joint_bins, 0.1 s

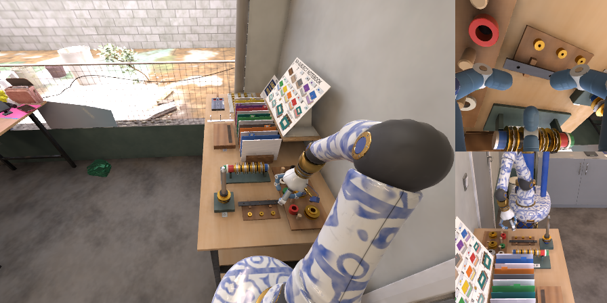R joints 39 21 18 118 10 46 -114, 428 -96 108, 3 24 -97, 9 97 24, 43, tips 0 -30 133, 26 15 133, -26 15 132. Torso joints 504. Base. Camera 23 146 735, 73 -4 -68, -5 -100 0

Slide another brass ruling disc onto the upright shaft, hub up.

132 128 123 127 121 126 124 78 128 128 128 128 128 128 128 128 128 128 128 128 128
